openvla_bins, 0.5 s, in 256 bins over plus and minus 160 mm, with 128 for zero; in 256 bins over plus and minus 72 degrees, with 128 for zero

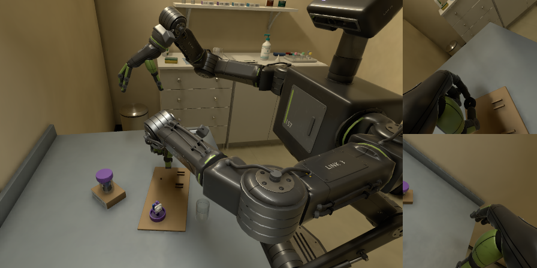R -192 -150 745, -4 85 53, -98 6 -18, 96, tips 15 -12 123, 21 106 124, 4 106 125, -13 107 122, -28 104 102. L -105 89 724, -6 83 55, 15 55 -82, 8, tips 17 -30 106, 18 -63 108, 7 -44 64, -10 -41 57, -22 -41 52. Base. Camera 1272, 5 -85 -53

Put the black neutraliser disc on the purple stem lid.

128 128 128 128 128 128 255 128 128 128 128 128 128 128 128 128 128 128 128 128 128 128 125 151 56 131 91 105 0 128 128 128 128 128 128 128 126 128 128 127 127 128 127 127 128 128 128
